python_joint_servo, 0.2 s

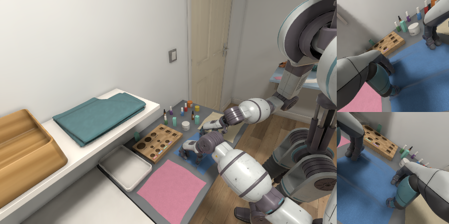R joints -6 28 -35 130 -21 -87 67, 367 -145 21, 1 0 -100, 91 -42 1, 51, tips 21 22 153, 30 93 155, 6 94 154. L joints 5 21 -32 120 7 -69 14, 451 25 21, 1 0 -100, -90 43 -1, 47, tips 21 -22 154, 30 -90 155, 6 -90 155. Torso joints 563. Base. Camera 355 606 755, 28 -78 -57, -96 -27 -9
right.servo_j([-0.101, 0.489, -0.612, 2.266, -0.362, -1.521, 1.170])
right.gripper.move(0.051)
right.move_thumb(0.021, 0.022, 0.153)
right.move_index(0.030, 0.093, 0.155)
right.move_middle(0.006, 0.094, 0.154)
left.servo_j([0.079, 0.362, -0.565, 2.097, 0.123, -1.196, 0.249])
left.gripper.move(0.047)
left.move_thumb(0.021, -0.022, 0.154)
left.move_index(0.030, -0.090, 0.155)
left.move_middle(0.006, -0.090, 0.155)
torso.move(0.563)
base.move(0.000, 0.000, 0.000)

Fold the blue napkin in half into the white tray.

right.servo_j([-0.101, 0.488, -0.611, 2.262, -0.363, -1.517, 1.171])
right.move_thumb(0.022, 0.022, 0.153)
left.servo_j([0.076, 0.364, -0.566, 2.093, 0.121, -1.186, 0.249])
left.gripper.move(0.036)
left.move_thumb(0.021, -0.028, 0.154)
left.move_index(0.030, -0.084, 0.155)
left.move_middle(0.006, -0.085, 0.155)
